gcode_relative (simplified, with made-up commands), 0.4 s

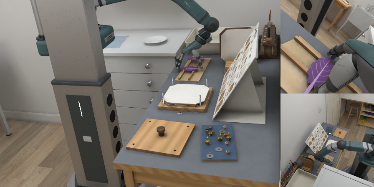R 209 -458 26, -18 -2 -98, -13 99 0, 96, tips 15 -12 123, 21 106 124, 4 106 126. Base. Camera -1397 -847 711, 83 35 -44, 33 -94 -12

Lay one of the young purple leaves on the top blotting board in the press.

G91 G1 X0.0 Y0.0 Z0.0 A0.0 B0.0 C0.0 S87.6
M100 (thumb) 0.2 6.5 1.5
M100 (index) 0.0 -5.0 1.0
M100 (middle) 0.0 -2.1 -0.5
